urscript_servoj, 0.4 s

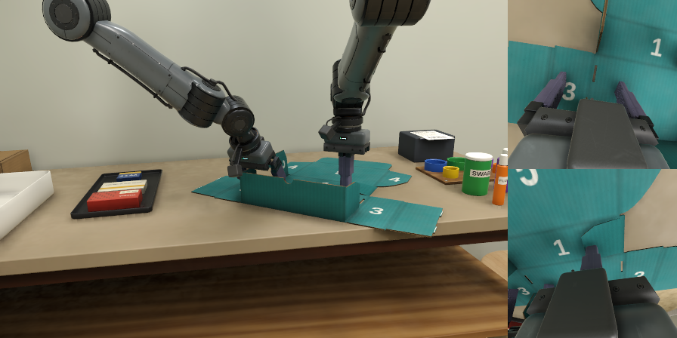R joints 2 -3 -24 64 5 -67 23, 378 -85 25, 1 0 -100, -7 -100 0, 0. L joints -2 22 -67 78 28 -40 44, 307 99 20, 51 -4 -86, -7 -100 0, 94. Torso joints 714. Base. Camera -501 -320 317, 84 46 -28, 47 -88 -4
servoj([0.0392, -0.0495, -0.4245, 1.1251, 0.0890, -1.1767, 0.4093]) # right
rq_move(255) # right
servoj([-0.0322, 0.3756, -1.1726, 1.3615, 0.4898, -0.7041, 0.7704]) # left
rq_move(0) # left
set_torso([0.714])
set_base([0.000, 0.000, 0.0000])

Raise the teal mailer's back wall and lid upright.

servoj([0.0257, -0.0381, -0.4102, 1.1712, 0.0812, -1.2066, 0.4007]) # right
rq_move(254) # right
servoj([-0.0393, 0.3658, -1.1711, 1.3306, 0.4766, -0.6868, 0.7856]) # left
set_torso([0.713])
